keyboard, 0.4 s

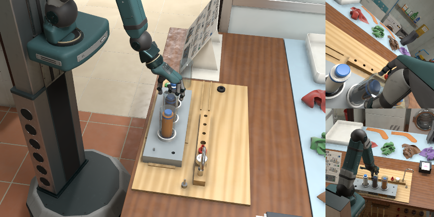R 55 921 1121, 0 100 0, 91 0 -41, 45, tips 15 6 125, 15 88 126, 6 43 74. Base. Camera 1096, 2 66 75, 100 -3 0

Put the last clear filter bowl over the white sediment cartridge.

> d13 r25 w47 q7 z11 thumb 0 -2 0 index 0 2 0
